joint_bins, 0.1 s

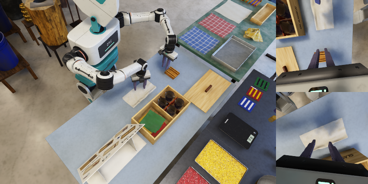R joints 106 12 -112 101 -77 69 -54, 402 -12 91, 0 0 -100, 69 73 0, 58. L joints 93 45 -86 97 93 -95 -50, 484 221 158, 1 0 -100, -98 21 -1, 22. Torso joints 368. Base. Camera 758 -686 1211, -26 48 -84, 85 53 4

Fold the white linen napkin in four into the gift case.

127 128 128 127 127 128 122 116 128 128 128 128 128 128 128 44 128 128 128 128
